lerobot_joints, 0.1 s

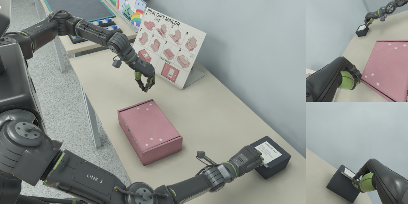R joints 52 34 -66 47 -99 -16 166, 746 -310 888, 74 8 -67, 67 8 74, 0, tips 15 39 124, 17 51 126, 6 44 68, -10 40 60, -21 40 55. L joints 82 48 -87 107 66 -55 31, 511 129 972, -1 0 -100, -83 56 1, 0, tips 15 -41 124, 21 -51 126, 4 -50 125, -13 -51 122, -27 -53 109. Torso joints 456. Base. Camera 146 -746 1733, 31 68 -66, 91 -42 -1
{"right_j1.pos": 51.9, "right_j2.pos": 33.8, "right_j3.pos": -65.5, "right_j4.pos": 46.7, "right_j5.pos": -99.2, "right_j6.pos": -15.6, "right_j7.pos": 165.7, "right_grip.pos": 0, "right_thumb_x.pos": 15.4, "right_thumb_y.pos": 38.8, "right_thumb_z.pos": 124.2, "right_index_x.pos": 17.2, "right_index_y.pos": 51.5, "right_index_z.pos": 125.6, "right_middle_x.pos": 6.3, "right_middle_y.pos": 43.7, "right_middle_z.pos": 67.8, "right_ring_x.pos": -9.7, "right_ring_y.pos": 39.9, "right_ring_z.pos": 60.3, "right_little_x.pos": -21.1, "right_little_y.pos": 39.9, "right_little_z.pos": 54.5, "left_j1.pos": 81.6, "left_j2.pos": 48.0, "left_j3.pos": -87.4, "left_j4.pos": 107.2, "left_j5.pos": 66.0, "left_j6.pos": -55.5, "left_j7.pos": 30.9, "left_grip.pos": 0, "left_thumb_x.pos": 14.6, "left_thumb_y.pos": -41.3, "left_thumb_z.pos": 123.5, "left_index_x.pos": 21.2, "left_index_y.pos": -51.3, "left_index_z.pos": 125.6, "left_middle_x.pos": 3.7, "left_middle_y.pos": -49.6, "left_middle_z.pos": 124.9, "left_ring_x.pos": -12.6, "left_ring_y.pos": -51.0, "left_ring_z.pos": 121.5, "left_little_x.pos": -27.3, "left_little_y.pos": -52.9, "left_little_z.pos": 109.4, "t1.pos": 455.6, "forward.pos": 0.0, "left.pos": 0.0, "turn_left.pos": 0.0}

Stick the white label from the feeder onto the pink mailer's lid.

{"right_j1.pos": 50.8, "right_j2.pos": 34.8, "right_j3.pos": -62.1, "right_j4.pos": 49.7, "right_j5.pos": -95.7, "right_j6.pos": -13.3, "right_j7.pos": 160.0, "right_grip.pos": 0, "right_thumb_x.pos": 16.1, "right_thumb_y.pos": 51.1, "right_thumb_z.pos": 119.8, "right_index_x.pos": 18.6, "right_index_y.pos": 40.5, "right_index_z.pos": 121.6, "right_middle_x.pos": 6.3, "right_middle_y.pos": 43.7, "right_middle_z.pos": 65.3, "right_ring_x.pos": -9.8, "right_ring_y.pos": 40.0, "right_ring_z.pos": 59.1, "right_little_x.pos": -20.9, "right_little_y.pos": 40.1, "right_little_z.pos": 53.3, "left_j1.pos": 81.6, "left_j2.pos": 48.1, "left_j3.pos": -87.4, "left_j4.pos": 107.5, "left_j5.pos": 65.9, "left_j6.pos": -55.5, "left_j7.pos": 31.1, "left_grip.pos": 0, "left_thumb_x.pos": 15.5, "left_thumb_y.pos": -43.7, "left_thumb_z.pos": 123.3, "left_index_x.pos": 20.9, "left_index_y.pos": -48.9, "left_index_z.pos": 124.7, "left_middle_x.pos": 3.7, "left_middle_y.pos": -49.5, "left_middle_z.pos": 124.9, "left_ring_x.pos": -12.6, "left_ring_y.pos": -50.9, "left_ring_z.pos": 121.5, "left_little_x.pos": -27.2, "left_little_y.pos": -53.2, "left_little_z.pos": 109.4, "t1.pos": 455.5, "forward.pos": 0.0, "left.pos": 0.0, "turn_left.pos": 0.0}
